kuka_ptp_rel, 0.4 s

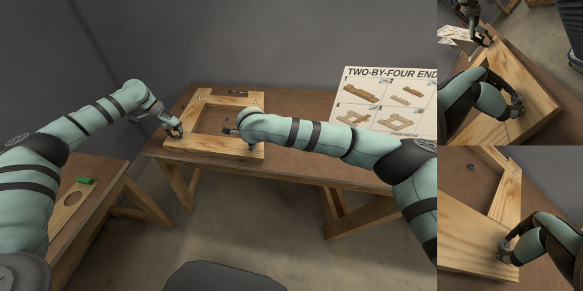R joints 89 32 -72 95 86 -117 138, 560 -24 50, 1 0 -100, 94 -34 1, 13, tips 12 20 104, 13 55 105, 6 37 53. L joints 69 65 -52 72 146 -93 -44, 562 286 51, 0 -1 -100, -2 100 -1, 14, tips 13 -20 104, 14 -54 105, 6 -38 53. Torso joints 202. Base. Camera 171 18 462, 66 15 -74, 19 -98 -3

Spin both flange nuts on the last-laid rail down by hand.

R: PTP_REL {A1 -1.77, A2 1.69, A3 1.89, A4 1.88, A5 -3.59, A6 5.04, A7 -10.04}
R: GRIP(13.9)
R: SET_thumb({thumb_x 0.8, thumb_y 1.1, thumb_z 0.0})
R: SET_index({index_x 0.0, index_y 1.0, index_z 0.0})
R: SET_middle({middle_x 0.0, middle_y -0.4, middle_z 7.9})
L: PTP_REL {A1 -1.59, A2 2.33, A3 0.43, A4 4.05, A5 -3.69, A6 6.66, A7 4.50}
L: SET_thumb({thumb_x 0.0, thumb_y -1.8, thumb_z 0.0})
L: SET_index({index_x -1.0, index_y -3.5, index_z 0.2})
L: SET_middle({middle_x 0.0, middle_y 1.0, middle_z 6.1})
